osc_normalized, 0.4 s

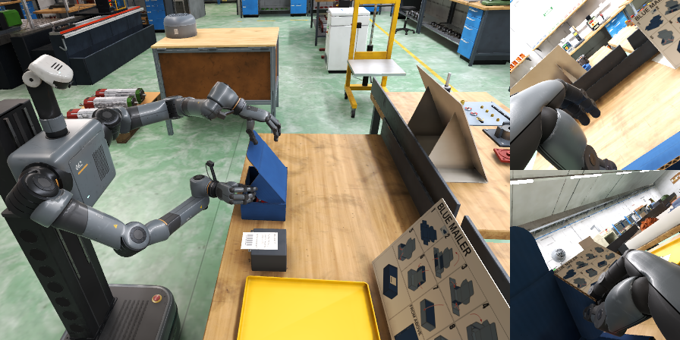R 643 77 135, 98 15 -8, 17 -95 26, 0, tips 17 39 123, 24 55 126, 6 53 121, -13 47 119. L 687 183 285, 26 0 -96, -96 5 -26, 60, tips 17 -8 123, 27 -85 125, 6 -85 125, -16 -85 121. Base. Camera 740 -913 843, -7 84 -53, 100 6 -4

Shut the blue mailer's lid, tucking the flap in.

[0.000, 0.000, 0.000, 0.000, 0.000, 0.000, 1.00, -0.009, -0.012, 0.012, 0.000, 0.000, 0.000, 0.000, 0.000, 0.000, 0.000, 0.000, 0.000, -0.045, 0.013, -0.022, 0.000, 0.000, 0.000, -0.25, 0.000, 0.000, 0.000, 0.000, 0.000, 0.000, 0.000, 0.000, 0.000, 0.000, 0.000, 0.000, 0.000, 0.000, 0.000]
